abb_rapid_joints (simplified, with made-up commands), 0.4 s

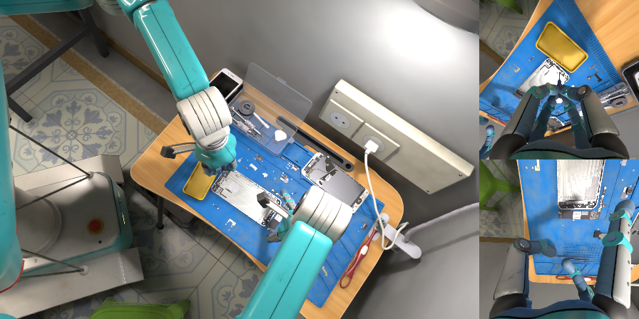R joints 104 59 -77 76 94 -85 48, 640 -271 80, 0 0 -100, 99 -14 0, 16, tips 0 -15 111, 93 0 111, 0 14 111, -95 0 110. L joints 122 19 -86 73 -85 77 -151, 542 -81 95, 10 -6 -99, -62 77 -11, 4, tips 0 9 122, 8 0 123, 0 -8 123, -10 0 123. Torso joints 43. Base. Camera 474 -329 785, 15 33 -93, 95 -30 5
T_ROB_R: MoveAbsJ [104.3,59.3,-77.2,76.3,94.2,-84.8,48.3], v10, fine, tool0;
T_ROB_R: g_MoveTo 15.6;
T_ROB_R: Set_thumb [0.0,-14.6,111.3];
T_ROB_R: Set_index [93.0,0.0,111.4];
T_ROB_R: Set_middle [0.0,14.5,110.8];
T_ROB_R: Set_ring [-95.1,0.0,109.6];
T_ROB_L: MoveAbsJ [121.9,19.0,-85.6,73.0,-85.3,77.0,-151.1], v10, fine, tool0;
T_ROB_L: g_MoveTo 3.5;
T_ROB_L: Set_thumb [0.0,8.5,122.4];
T_ROB_L: Set_index [8.5,0.0,122.9];
T_ROB_L: Set_middle [0.0,-8.4,123.0];
T_ROB_L: Set_ring [-9.6,0.0,123.4];
Set_torso [43.0];
Set_base [0.0,0.0,0.0];

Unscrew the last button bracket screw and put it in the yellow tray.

T_ROB_R: g_MoveTo 15.8;
T_ROB_R: Set_index [96.1,0.0,107.7];
T_ROB_R: Set_middle [0.0,14.7,111.0];
T_ROB_R: Set_ring [-96.5,0.0,108.3];
T_ROB_L: MoveAbsJ [121.7,18.9,-85.7,72.9,-85.5,76.9,-151.2], v10, fine, tool0;
T_ROB_L: g_MoveTo 0.0;
T_ROB_L: Set_thumb [0.0,0.7,117.9];
T_ROB_L: Set_index [-3.6,3.0,116.8];
T_ROB_L: Set_middle [1.0,3.6,116.5];
T_ROB_L: Set_ring [2.5,3.0,116.4];
